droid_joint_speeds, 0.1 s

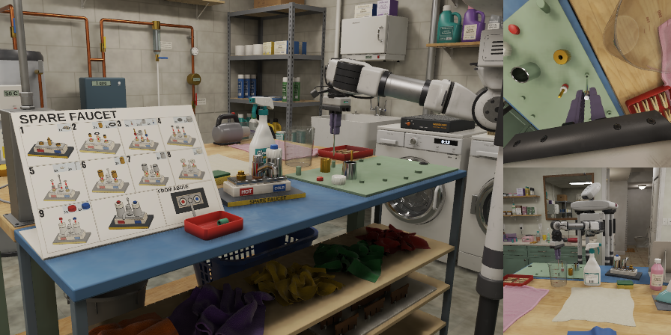R joints -34 101 89 77 80 94 55, 836 -52 1005, 0 0 -100, 99 -15 0, 11. Torso joints 649. Base. Camera -339 1082 1208, 82 -54 -21, -55 -84 1

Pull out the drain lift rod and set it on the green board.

[-0.02, -0.03, 0.02, 0.03, 0.02, -0.03, -0.01, 1.00, 0.000, 0.000, 0.000, 0.00]
